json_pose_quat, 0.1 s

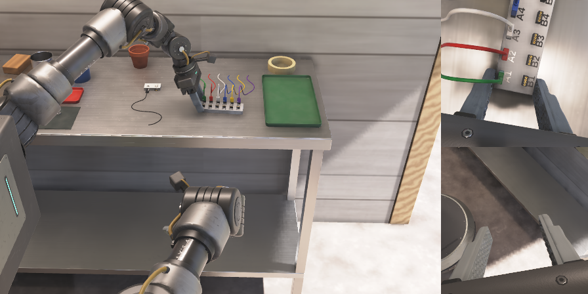R 441 129 131, -46 60 -65, 50 78 37, 56. L 455 742 23, 34 -3 -94, -8 -100 0, 44. Camera 543 -637 896, -1 80 -60, 100 2 0
{"right": {"position": [0.441, 0.129, 0.131], "rotation": [0.316, -0.186, -0.889, -0.273], "gripper": 0.056}, "left": {"position": [0.455, 0.742, 0.023], "rotation": [0.007, 0.984, -0.038, 0.172], "gripper": 0.044}}

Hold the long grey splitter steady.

{"right": {"position": [0.436, 0.142, 0.132], "rotation": [0.353, -0.212, -0.857, -0.310]}, "left": {"position": [0.454, 0.732, 0.050], "rotation": [0.010, 0.984, -0.055, 0.171], "gripper": 0.034}}
